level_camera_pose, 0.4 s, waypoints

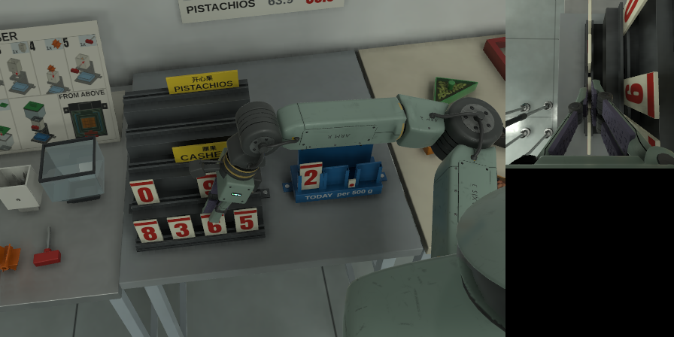R -120 851 573, -39 92 -4, -10 0 99, 4. Base. Camera 945, -4 78 62, 100 5 0
R470713393461592496490500599004 B500500500

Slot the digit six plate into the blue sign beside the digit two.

R474682395461592497490499600000
